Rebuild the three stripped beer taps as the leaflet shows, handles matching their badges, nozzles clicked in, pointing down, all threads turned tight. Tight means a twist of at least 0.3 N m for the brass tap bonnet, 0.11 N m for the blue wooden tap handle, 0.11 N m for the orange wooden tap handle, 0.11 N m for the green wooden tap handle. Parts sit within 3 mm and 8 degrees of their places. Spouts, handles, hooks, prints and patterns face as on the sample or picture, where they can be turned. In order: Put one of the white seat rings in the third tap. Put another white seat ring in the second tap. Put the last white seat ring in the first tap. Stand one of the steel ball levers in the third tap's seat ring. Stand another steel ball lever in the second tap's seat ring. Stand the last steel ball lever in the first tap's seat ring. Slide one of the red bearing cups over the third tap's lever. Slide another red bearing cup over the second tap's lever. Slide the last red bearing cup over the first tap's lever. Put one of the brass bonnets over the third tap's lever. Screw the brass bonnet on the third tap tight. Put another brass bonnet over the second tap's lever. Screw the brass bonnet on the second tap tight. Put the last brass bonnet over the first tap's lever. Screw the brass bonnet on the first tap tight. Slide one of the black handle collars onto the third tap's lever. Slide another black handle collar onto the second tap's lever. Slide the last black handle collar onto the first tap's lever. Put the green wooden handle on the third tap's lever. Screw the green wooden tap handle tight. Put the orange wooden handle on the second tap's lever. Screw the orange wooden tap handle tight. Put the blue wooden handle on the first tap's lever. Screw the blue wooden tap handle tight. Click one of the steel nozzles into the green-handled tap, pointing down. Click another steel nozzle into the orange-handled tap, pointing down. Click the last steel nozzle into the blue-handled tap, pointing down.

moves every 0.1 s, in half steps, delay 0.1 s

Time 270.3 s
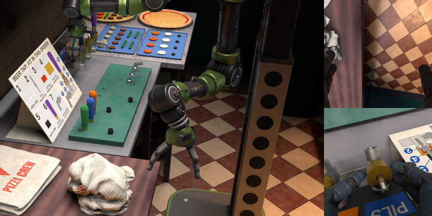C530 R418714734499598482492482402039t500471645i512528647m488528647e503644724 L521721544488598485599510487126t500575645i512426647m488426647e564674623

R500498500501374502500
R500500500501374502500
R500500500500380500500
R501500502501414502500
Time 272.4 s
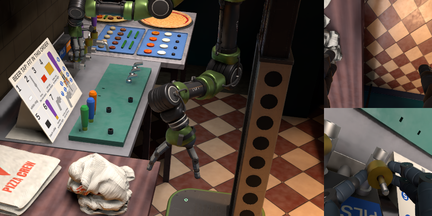C530 R418715734505598483526482405030t500476645i512523646m488522647e505646725 L521721544488598485599510487126t500575645i512426647m488426647e564674623

R506498500502626499500
R506498500502626499500
R506498498500628500500t500513496i500490497m500489497
R506498498500628500500t500514495i500489497
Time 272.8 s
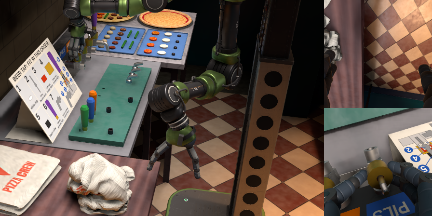C530 R418715734492598485453483413029t500476645i512523646m488522647e499639725 L521721545488598485599510487126t500575645i512426647m488426647e564674623

R505498496500628500500t500515495m500488497
R505498496500628500500i500488497
R503496497500628500500
R503496497498628501500m500488496
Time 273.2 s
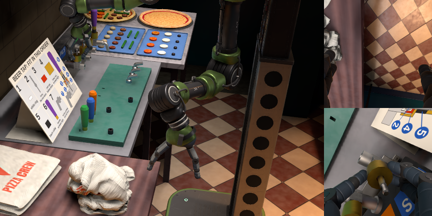C530 R418715734483598495406483470029t500476645i512523646m488522647e494632727 L521721545488598485599510487126t500575645i512426647m488426647e564674623

R501498496498628501500
R501498496498628501500
R501498496498628501500
R499498498500626500500
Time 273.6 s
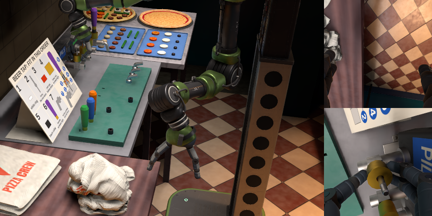C530 R418715733485599508411483543029t500476645i512522646m488522647e495633730 L521721545488598485599510487126t500575645i512426647m488426647e564674623

R499498498500626500500
R497498499501628502500
R497498499501628502500
R497498499499628503500
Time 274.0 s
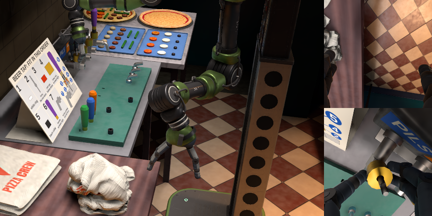C530 R418715733494598517465482592029t500476645i512522646m488522647e500640731 L521721544488598485599510487126t500575645i512426647m488426647e564674623

R498498501499628503500
R498498501499620503500
R498498501500586500500
hold
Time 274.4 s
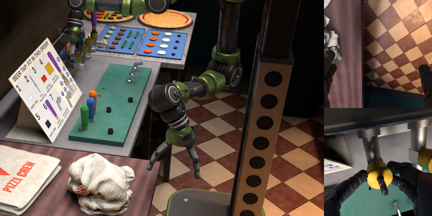C530 R418715733506599516536483592029t500476645i512522647m488522647e506647730 L521721544488598485599510487126t500575645i512426647m488426647e564674623

hold
R502496499501502502500
hold
hold
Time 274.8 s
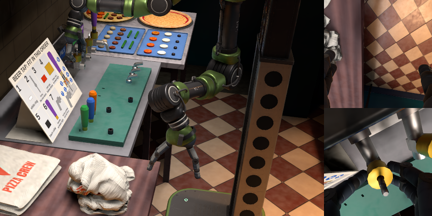C530 R418715733508599515547483586029t500477645i512523647m488522647e507648730 L521721545488598485599510487126t500575645i512426647m488426647e564674623

hold
Rt500511496i500491497m500491497
R503498501500496500500t500504499i500497499m500497499
Rt500499500i500501500m500501500
R503498501500490500500t500498500i500502500m500502500
